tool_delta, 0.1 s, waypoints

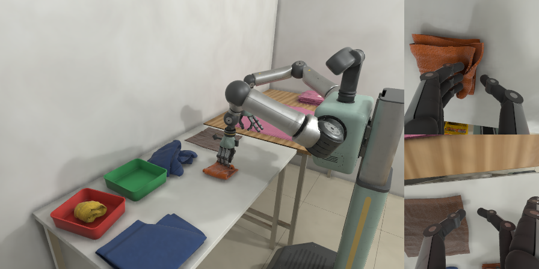R 274 682 1621, 2 100 -1, 80 -2 -60, 21, tips 0 -20 145, 23 101 131, 0 19 147, -23 101 131. L 129 724 1264, -6 100 -7, 62 9 78, 32, tips 0 26 145, 23 -23 147, 0 -24 146, -23 -23 147. Base. Camera 764, 0 41 91, 100 0 0

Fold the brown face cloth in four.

R500500500500500500501t500499500i500503498m500500500r500503497 L501512499493500500499t500500500i500500500m500499500r500500500 B500500500
